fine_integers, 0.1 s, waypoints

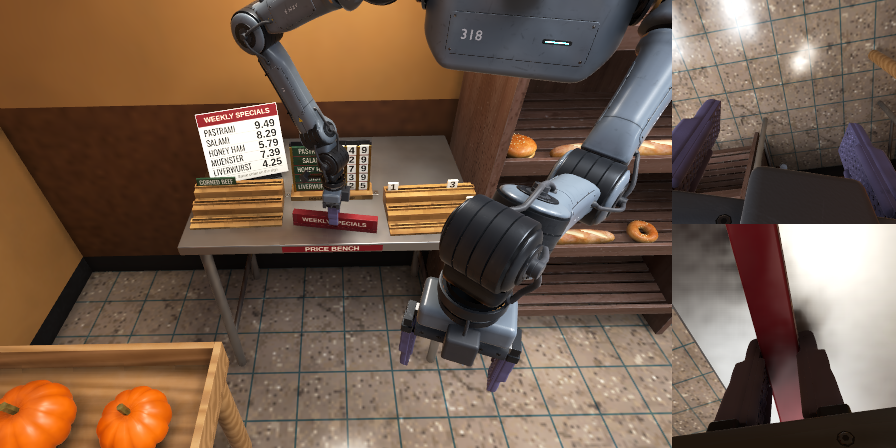R -13 -370 38, 0 0 -100, -98 -18 0, 24. L 568 -3 392, 0 0 -100, 0 -100 0, 94. Base. Camera 852 -40 857, -69 -26 -68, -34 94 -2
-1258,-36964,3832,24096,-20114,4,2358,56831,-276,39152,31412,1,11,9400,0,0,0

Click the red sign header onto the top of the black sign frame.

-1353,-36938,5632,24072,-20112,-45,11,56832,-276,39155,31412,0,12,9400,16,17,-3
